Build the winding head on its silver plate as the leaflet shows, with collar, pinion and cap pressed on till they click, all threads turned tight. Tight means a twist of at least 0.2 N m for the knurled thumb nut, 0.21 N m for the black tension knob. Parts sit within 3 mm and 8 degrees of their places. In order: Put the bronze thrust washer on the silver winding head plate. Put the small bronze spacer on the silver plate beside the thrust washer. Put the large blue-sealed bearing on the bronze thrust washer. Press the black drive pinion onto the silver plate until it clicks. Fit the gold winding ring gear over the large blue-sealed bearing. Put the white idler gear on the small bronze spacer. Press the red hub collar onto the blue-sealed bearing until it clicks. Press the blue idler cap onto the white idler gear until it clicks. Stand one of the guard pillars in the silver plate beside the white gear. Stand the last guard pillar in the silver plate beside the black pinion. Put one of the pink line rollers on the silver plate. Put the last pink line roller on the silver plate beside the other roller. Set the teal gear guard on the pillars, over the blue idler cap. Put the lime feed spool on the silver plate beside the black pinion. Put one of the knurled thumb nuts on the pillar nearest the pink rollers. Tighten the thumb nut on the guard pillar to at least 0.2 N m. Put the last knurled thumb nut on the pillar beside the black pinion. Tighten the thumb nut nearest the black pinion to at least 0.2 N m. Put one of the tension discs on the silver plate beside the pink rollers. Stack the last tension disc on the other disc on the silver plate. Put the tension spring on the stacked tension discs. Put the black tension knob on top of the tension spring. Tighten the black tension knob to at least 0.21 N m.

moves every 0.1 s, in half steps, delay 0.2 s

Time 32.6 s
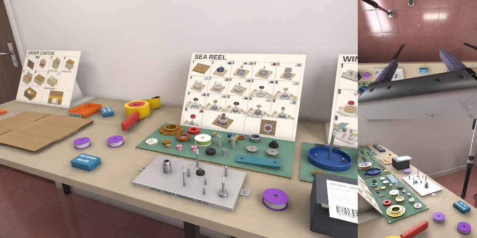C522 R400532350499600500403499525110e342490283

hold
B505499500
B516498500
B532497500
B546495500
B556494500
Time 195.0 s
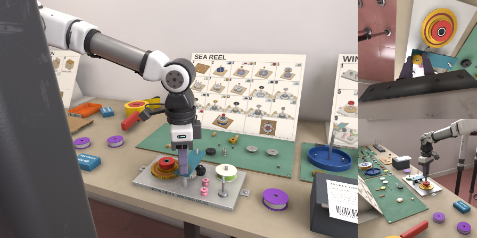C522 R493589386499600500503500600033e411497399

hold
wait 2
R500500500500450500500
R500500498500400500500
R500500498500376500500
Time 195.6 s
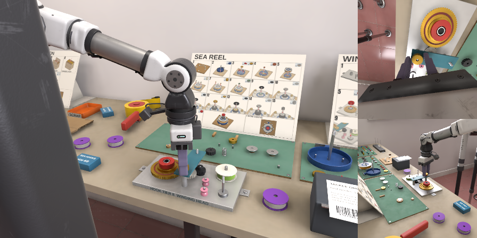C522 R493589386499600500481500598033e411497399

R500500500500374500500
R500500500500374500500
R500500500500374500500
R500500500500374500500
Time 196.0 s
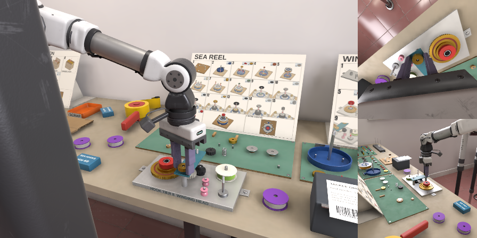C522 R493589386499600500418500557033e411497399

R500500500500374500500
R500500500500374500500
R500500500500374500500e494506501
R500500500500374500500
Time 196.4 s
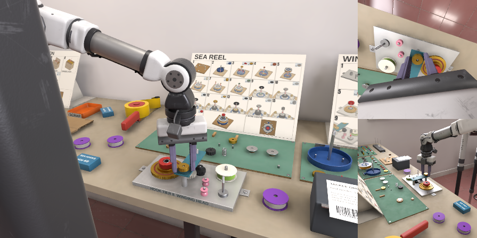C522 R493589386500600500408500462033e411497399

R500500500500374500500
R500500500500372500500
R500498500500372500500
R500498500500374500500
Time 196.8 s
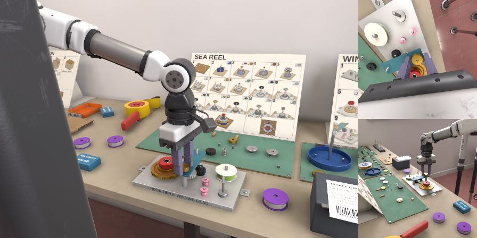C522 R493589386500600500462500408033e411497399

R500500500500374500500
R500500500500374500500
R500500500500374500500
R500500500500374500500
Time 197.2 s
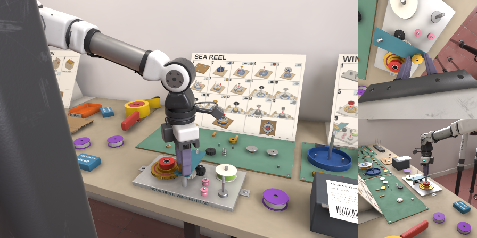C522 R493589386500600500548500412033e411497399

R500500500500374500500
R500500500500374500500
R500500500500374500500e500504500
R500500500500374500500
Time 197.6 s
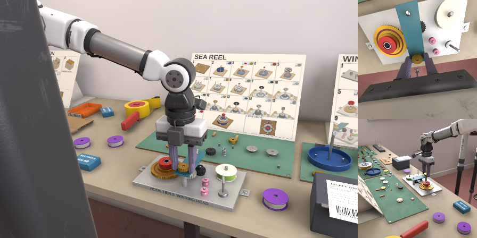C522 R493589386500600500598500482033e411497399

R500500500500372500500
R500500500500372500500
R500500500500382502467
R500500500500424502500
